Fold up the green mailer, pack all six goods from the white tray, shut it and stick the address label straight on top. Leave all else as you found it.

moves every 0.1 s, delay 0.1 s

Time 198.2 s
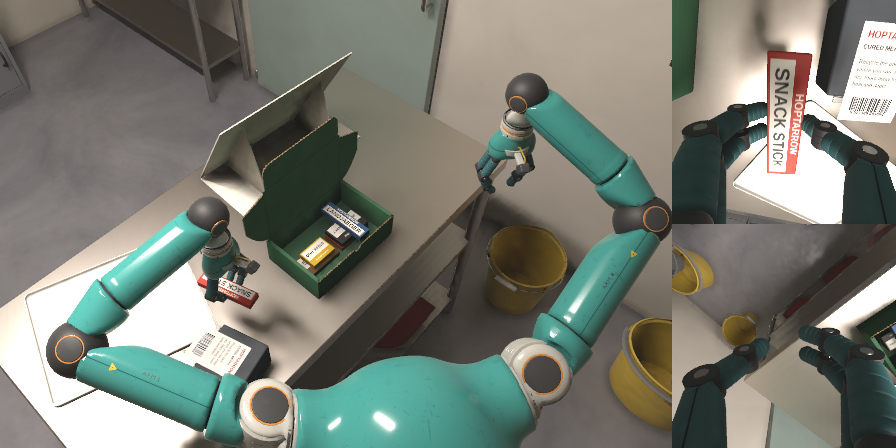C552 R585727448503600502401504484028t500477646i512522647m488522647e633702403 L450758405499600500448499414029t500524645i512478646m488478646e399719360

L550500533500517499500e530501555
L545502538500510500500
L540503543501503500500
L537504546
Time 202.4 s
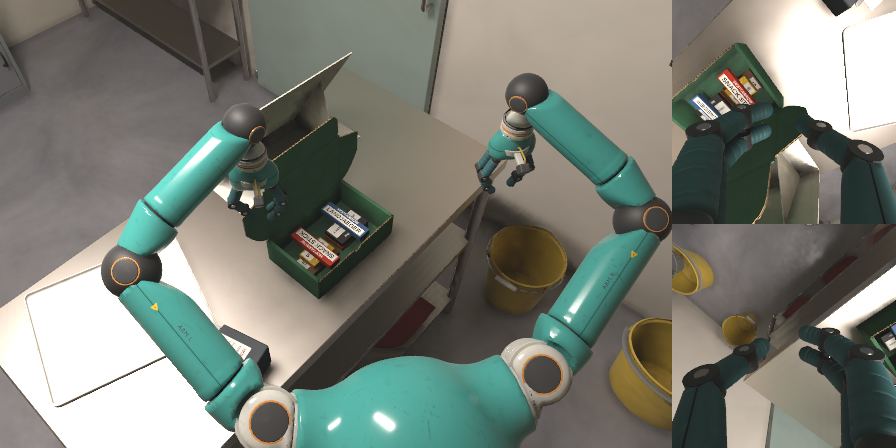C552 R585727448503600502401504484028t500477646i512522647m488522647e633702403 L462726427500600501402500483025t500521645i512480646m488479646e417699375

hold
B501498504
B502493510
B503488518
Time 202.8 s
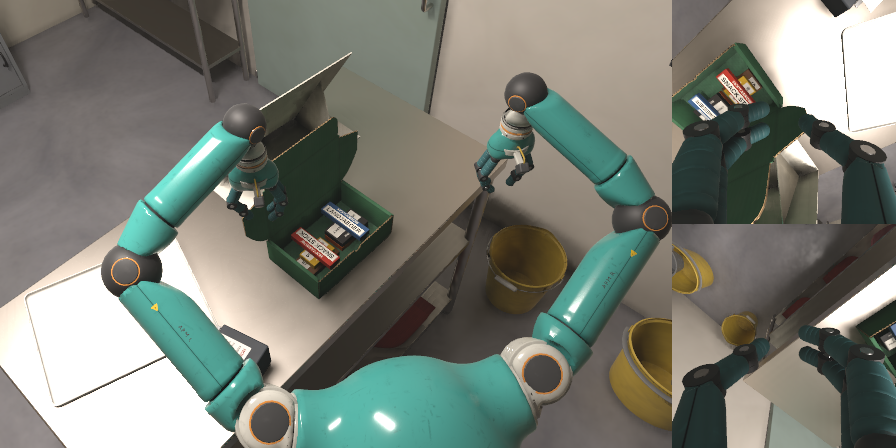C552 R584726449503600502402504483028t500477646i512522647m488522647e633702405 L461726426500600501402500481027t500523645i512478647m488479647e418698374

B504484525
B505480532
B506475538
B507472543
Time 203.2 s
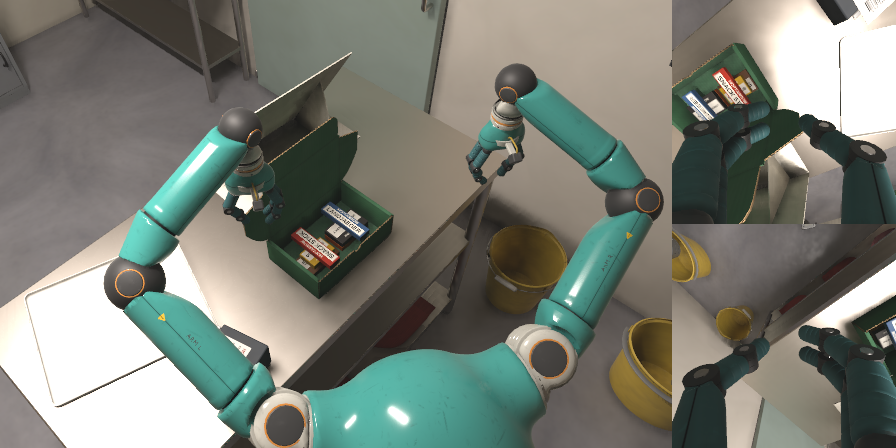C552 R579726457503600502404504474028t500477646i512522647m488522647e633702418 L459727423500600501404500472027t500523645i512478647m488479647e421698367

B508469548
B510466552
B510465554
B510464557
